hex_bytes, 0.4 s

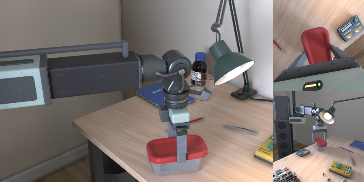R 109 581 793, 5 100 1, 14 0 -99, 97. Camera 653, -1 45 89, 100 1 0

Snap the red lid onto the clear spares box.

7FB7FD8608008008003ED
